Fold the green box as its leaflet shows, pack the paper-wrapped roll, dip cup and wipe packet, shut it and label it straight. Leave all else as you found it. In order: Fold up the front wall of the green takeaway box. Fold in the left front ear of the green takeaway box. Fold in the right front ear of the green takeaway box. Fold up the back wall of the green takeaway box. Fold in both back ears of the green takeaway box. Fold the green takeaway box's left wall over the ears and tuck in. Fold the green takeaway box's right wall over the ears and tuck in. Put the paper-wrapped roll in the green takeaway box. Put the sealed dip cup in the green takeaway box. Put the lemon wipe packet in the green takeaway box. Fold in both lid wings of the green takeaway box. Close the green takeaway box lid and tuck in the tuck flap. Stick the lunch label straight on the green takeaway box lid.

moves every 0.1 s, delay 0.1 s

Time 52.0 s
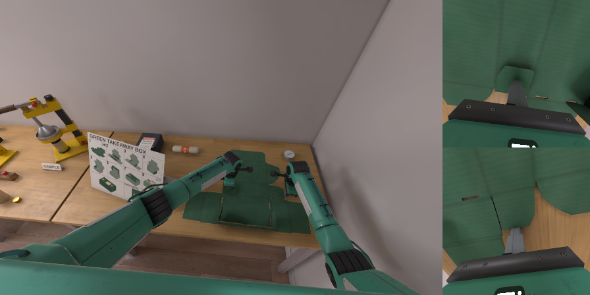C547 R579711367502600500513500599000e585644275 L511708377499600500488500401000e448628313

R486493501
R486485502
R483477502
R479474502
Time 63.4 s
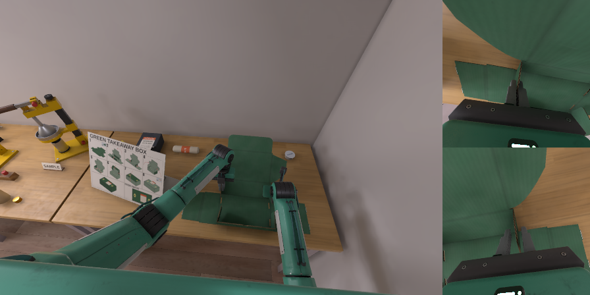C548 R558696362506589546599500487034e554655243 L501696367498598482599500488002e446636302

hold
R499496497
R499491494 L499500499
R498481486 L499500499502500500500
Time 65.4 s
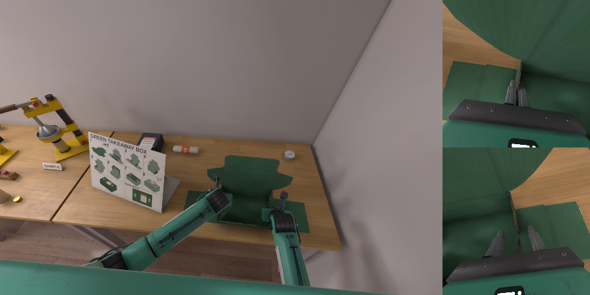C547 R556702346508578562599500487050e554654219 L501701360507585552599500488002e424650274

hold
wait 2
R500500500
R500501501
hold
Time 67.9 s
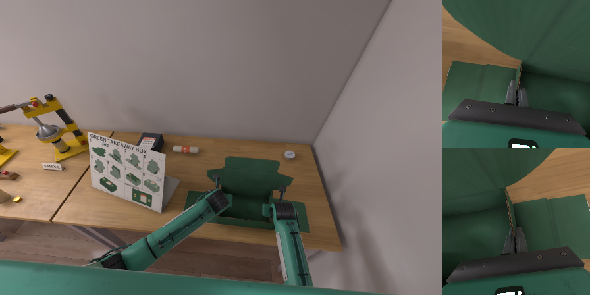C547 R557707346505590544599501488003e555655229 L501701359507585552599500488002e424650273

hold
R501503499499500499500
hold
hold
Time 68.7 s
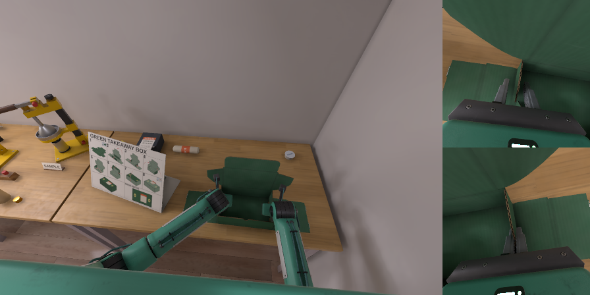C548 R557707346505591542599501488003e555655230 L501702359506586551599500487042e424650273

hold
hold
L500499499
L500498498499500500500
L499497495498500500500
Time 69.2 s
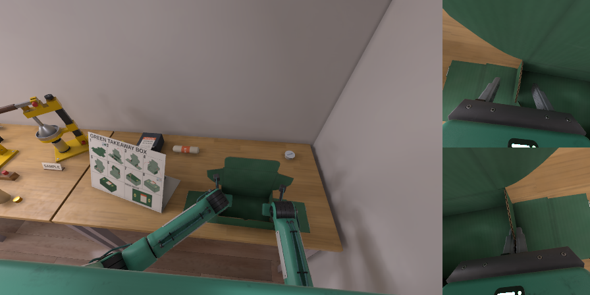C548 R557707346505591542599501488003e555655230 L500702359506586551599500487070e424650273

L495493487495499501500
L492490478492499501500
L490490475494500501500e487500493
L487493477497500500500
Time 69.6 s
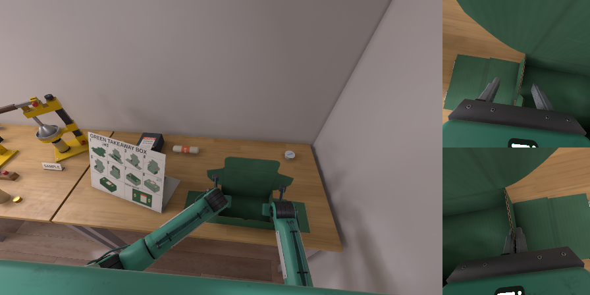C548 R557707346505591542599501488003e555655230 L498700354505590544599500488070e422650272

L483491485
L481486493
R502502499 L483476494
R504502498 L484469494499500500500
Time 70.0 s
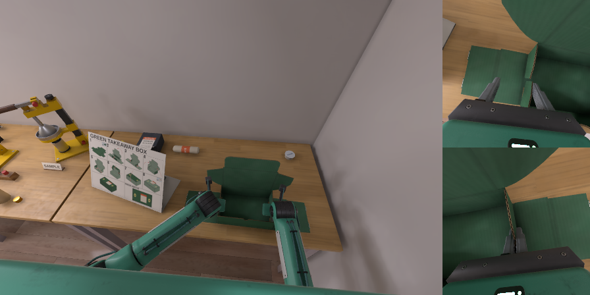C547 R557707346505591542599501488003e555655230 L492695347506591542599499488070e415650268

R513502497 L483476499494501497500
R523502496 L481488505489502494500
R530502496 L480496509486502493500
R534501496 L479499510485502492500
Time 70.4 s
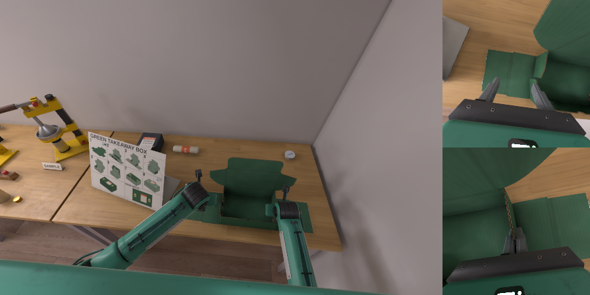C547 R562707346505591542599500488003e558655229 L484686347510593534599494487070e408647269

R535501495 L480500510484502491500
R535501495 L479500510484502491500e488490517
R533501495 L480501510485502492500
R530500495 L481504509486502492500
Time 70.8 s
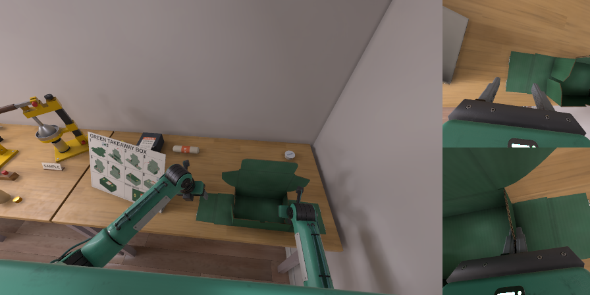C548 R575707344504590542599501488003e567655228 L475686352523597511597479487070e402643275

R520500496 L488512505491501495500
R511500497 L494518501496500498500
R504500498 L499513499499500499500
hold
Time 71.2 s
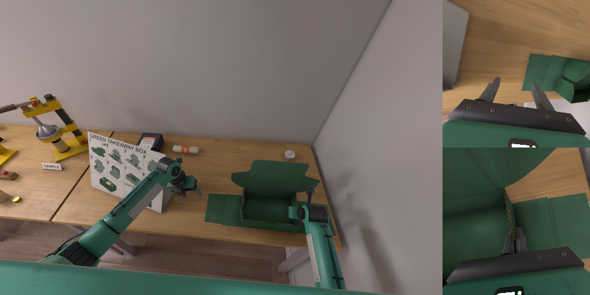C548 R584708343504590542599501488003e572655226 L469691354530595497595469489070e401642278

hold
hold
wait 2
L501499499
hold
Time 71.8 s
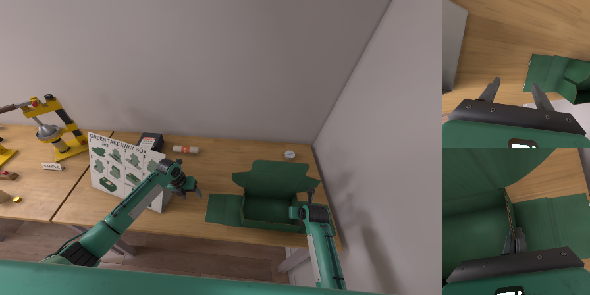C548 R584708343504590542599501488003e572655227 L469692355531595497594469489070e401642278

hold
hold
R501500499500500502500 L500506499
R501500499500500505500 L500514498
R501500499500501508500 L500521497
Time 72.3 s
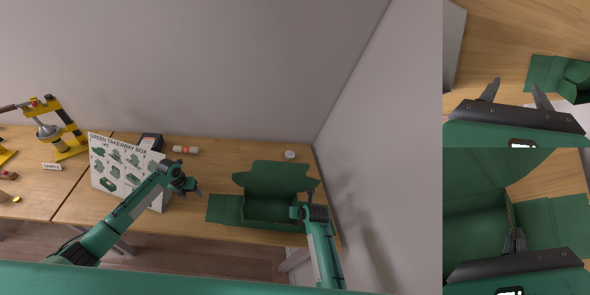C548 R584708343504590543599502488003e572655227 L469693355531595497594469489070e402642278

R501500499500501509500 L502524497500499500500
R502500499500500507500 L511521496
L521514496500500499500
R500500499500500500500 L525503497500500495500
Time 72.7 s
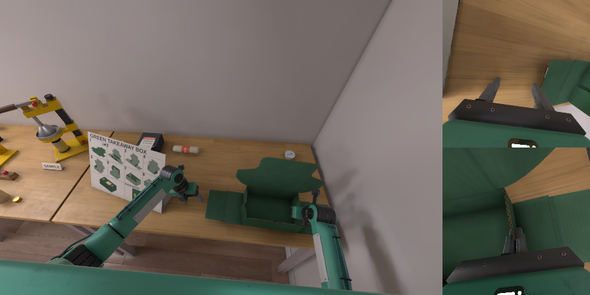C548 R585708343494590543599512488003e575654227 L471703354531595497594469490070e405644276

R500500499499500497500 L524495497499500490500
R498500499499500495500 L522492497498500486500
R496500500499500495500 L522491497498500482500
R496500500499500497500 L524492496499500481500
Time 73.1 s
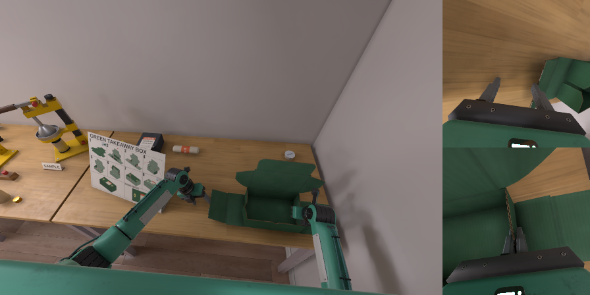C548 R585708343499590543599507488004e574654227 L480702353543590495590457490069e409646276

R497500500500500498500 L528493495499500481500
R498500499500500498500 L532493495498500481500
R498501499499501498500 L536493495498500481500
R498501499499501498500 L538495495498500483500
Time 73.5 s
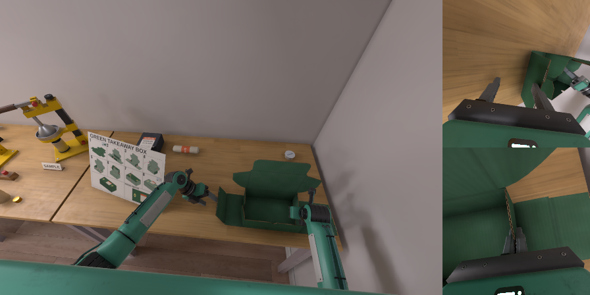C548 R585708343503590543599502488003e573655227 L492699351566575493574433492070e414648273

L537497495498500487500
L535498495499500490500
L534497495500500493500
L529490496
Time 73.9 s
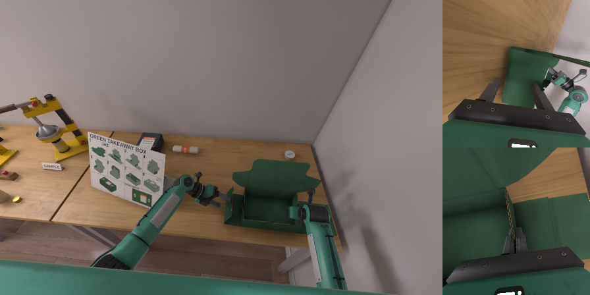C548 R584707343504590542599501488003e572655227 L507698350580559491559419494070e423650272

L525482497500500502500
L528481496500500503500
R498502499 L532485495501500503500
L537492494500500503500
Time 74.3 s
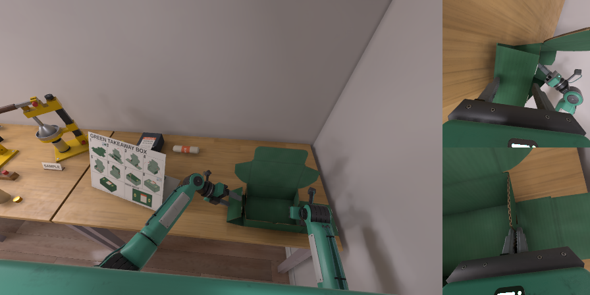C547 R585707343503590542599501489006e574655227 L518692349579560491560420494072e429651273

L539498494500500503500
L531506494500500506500
L523512494500500510500
L514516496501500514500
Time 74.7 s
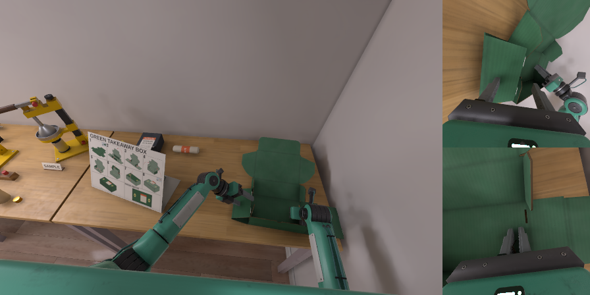C547 R585708342503591541599501489011e573655227 L530691348573568492567426492072e436650276

L507518497501500516500
L502517498502500517500
L500515498502500518500
L496513499502500519500
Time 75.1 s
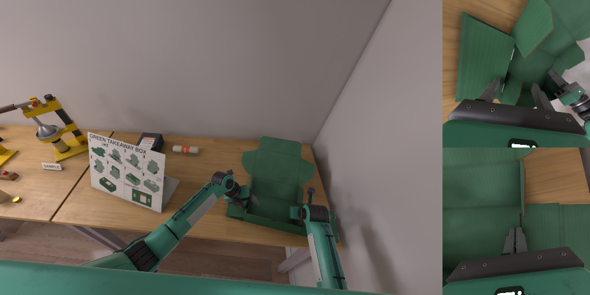C548 R584708343504591542599501489003e572655227 L534698347555583494582444491070e442648281

L493510500502499518500
L491506501502499518500
L491504502503500518500
L491503505507499517500
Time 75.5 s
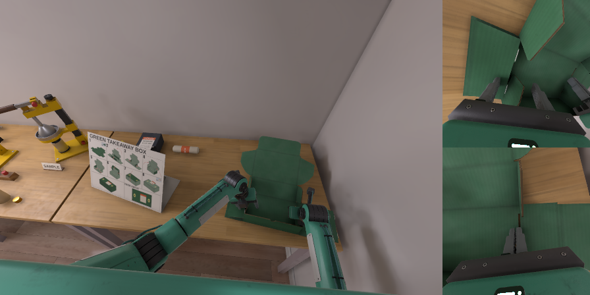C548 R584708343505591542599501487002e572655227 L533702347531595497595469490070e447646286

L492503509510499515500
L492502512512499513500
L493502515514499511500
L495503517516499506500
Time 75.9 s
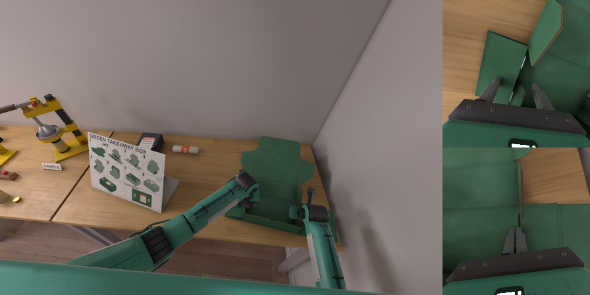C548 R584708343505591542599501487002e571655227 L529704351508599510599493489070e450644289

L497503518516500501500
L498504513513500499500
L499504507508500499500
hold
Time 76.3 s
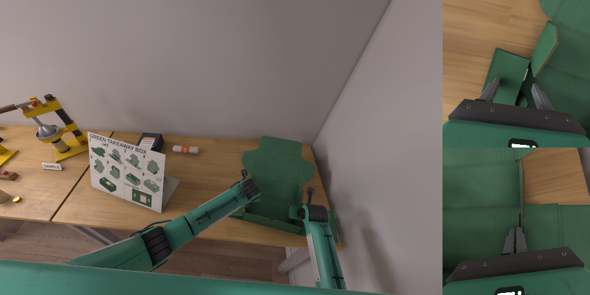C548 R584708343505591542599501487002e572655227 L528705358503595531599501489070e450644289

hold
L499501500
hold
hold
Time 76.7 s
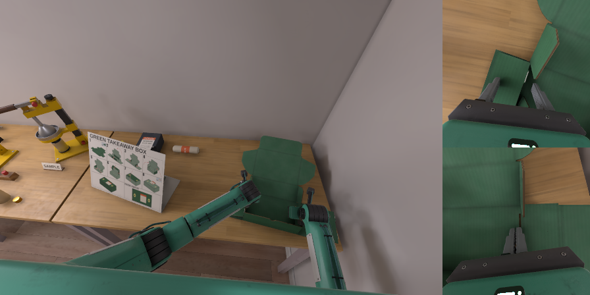C548 R584708343505591542599501487002e571655227 L528706359503594534599501489070e449644289

L500500499500500499460
L500500499500500499460
L500499499500501499460
L500501498500501499460
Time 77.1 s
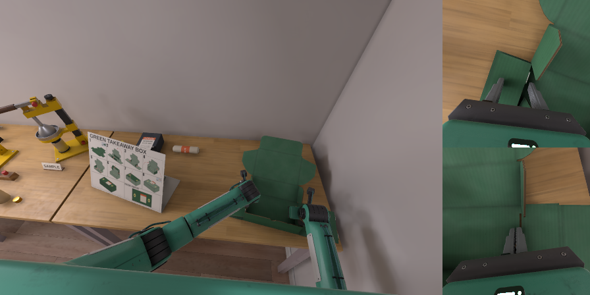C548 R584708343504591542599501488003e572655227 L528706359503594534599501490043e449644289

L498501499500500500470
hold
hold
hold
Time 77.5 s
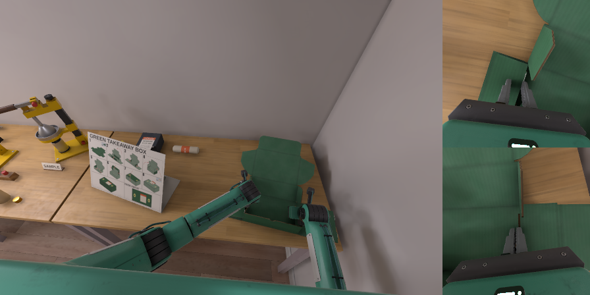C548 R584708343505591542599500487003e571655227 L529706359504594534599500489012e449644289

hold
hold
hold
hold
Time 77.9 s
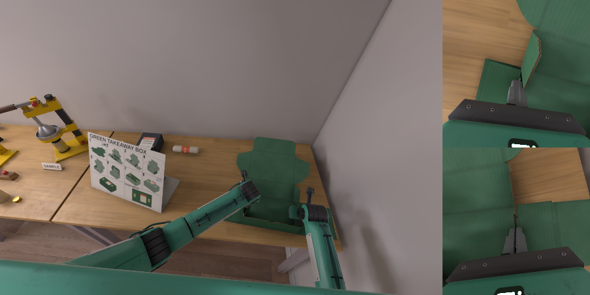C548 R584708343505591542599500487003e571655227 L529706359504594534599500489000e449644289

hold
L499495497500500500540
L498489495500500500540
L499480493500500500540
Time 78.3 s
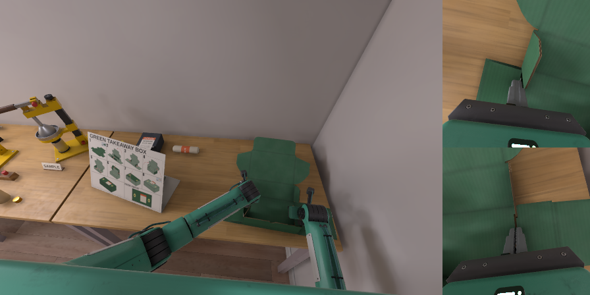C548 R584708343505591542599500487003e571655227 L528706358504594534599500489000e449644289

L499472490500500500535
L499468489
L499470492e495498504
L501475502497501500500
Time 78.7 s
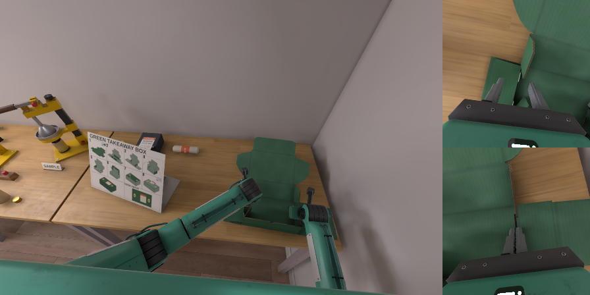C548 R584708343505591542599500487002e572655227 L528695355504594534599500489055e446645287

L504479515493502501500
L507486528489504502500
L508490535488505502500
L507493530490504501500
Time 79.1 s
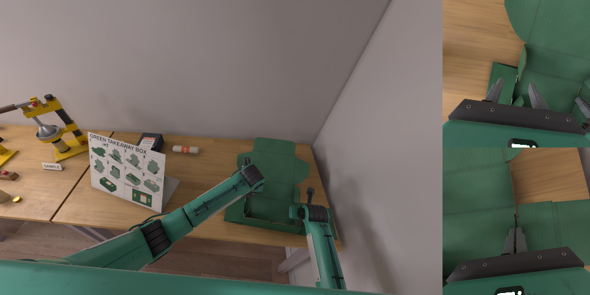C547 R584708343505591542599500487002e572655227 L530687361503597525599500486055e451640296

L504495519493502500500
L501496508
hold
hold
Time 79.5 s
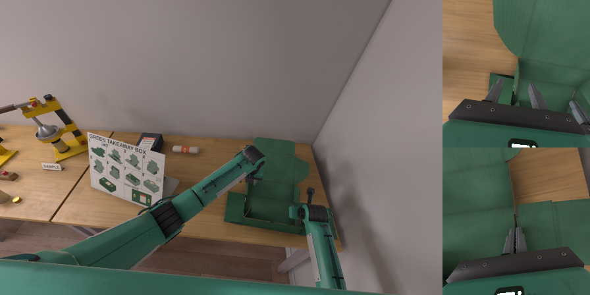C548 R584708342505591542599501487002e571655226 L532685370503599513598500482055e458633304

hold
hold
hold
L498500499
hold
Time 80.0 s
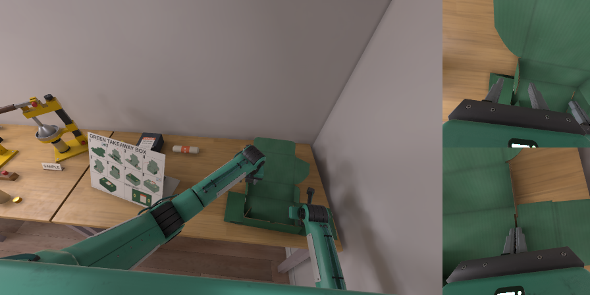C548 R584708342505591542599501487002e571655227 L532685370503599514598500482055e458633304

hold
hold
L497498495501501505535
L495497490503502509500
L495495485505504513500
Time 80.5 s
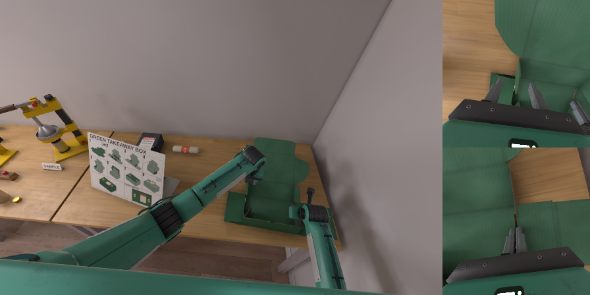C548 R584708342505591542599501488002e572655227 L532685369500599514598503481067e458633304

L493495481506504516500
L493495481506504517500
L494498483506504517500
L495505488507505516500
